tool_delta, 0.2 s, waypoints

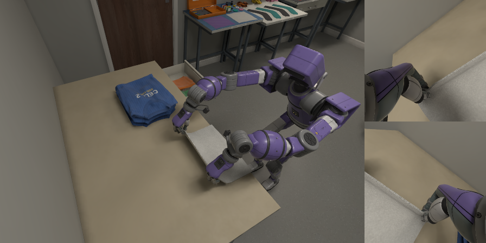R 18 819 699, 12 99 7, -87 14 -47, 0, tips 11 40 125, 19 49 125, 4 52 126, -13 47 122. L 154 819 451, 12 99 7, 87 -14 48, 0, tips 16 -41 124, 20 -54 126, 4 -52 125, -12 -47 121. Base. Camera 1697, 1 73 69, 100 -2 0

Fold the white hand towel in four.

R501494497501499500501t506526489i500486494m501491496r500500500 L499505496499499500500t502482492i500513495m501505498r500500500 B500500500
